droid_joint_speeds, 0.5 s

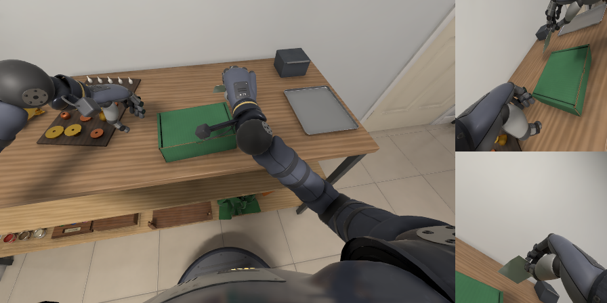R joints 25 18 -39 128 -32 -68 47, 566 -91 985, 81 0 -58, 58 -1 81, 0, tips 15 42 124, 21 53 125, 4 53 125, -12 50 121, -28 50 110. L joints 57 54 -45 118 68 -73 18, 519 181 937, 7 -5 -100, -81 59 -9, 40, tips 15 -20 124, 21 -74 125, 4 -75 125, -13 -75 121, -28 -77 109. Torso joints 605. Base. Head -10 55. Camera 121 -12 1305, 56 -10 -82, -17 -98 0

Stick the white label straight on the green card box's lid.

[-0.13, -0.28, -0.63, -0.23, -1.07, 0.01, 0.47, 1.00, 0.000, 0.000, 0.000, 0.000, 0.000, 0.000, 0.000, 0.000, 0.000, 0.000, 0.000, 0.000, 0.000, 0.000, 0.000, 0.00, 0.00, 0.00, 0.00, 0.00, 0.00, 0.00, 0.58, 0.000, 0.000, 0.000, 0.000, 0.000, 0.000, 0.000, 0.000, 0.000, 0.000, 0.000, 0.000, 0.000, 0.000, 0.000, 0.001, 0.000, 0.000, 0.000, 0.00, 0.00]
